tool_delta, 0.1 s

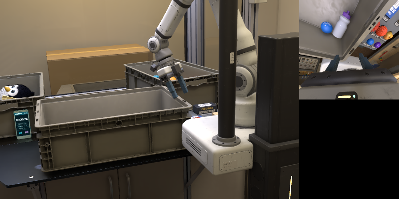R 109 395 1422, 37 89 -25, 65 -6 75, 62. Base. Camera 626, -1 28 96, 100 5 0

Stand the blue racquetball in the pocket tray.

R531455500497492488500 B500500500
